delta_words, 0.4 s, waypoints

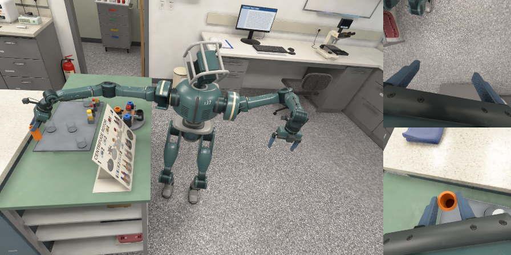R -761 869 879, -52 79 -32, -53 0 85, 38. L 574 749 778, 0 100 0, 100 0 -9, 110. Base. Camera 1034, 9 65 75, 99 -13 0

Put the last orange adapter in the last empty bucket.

R away 1 close 10 L right 0 B489497500
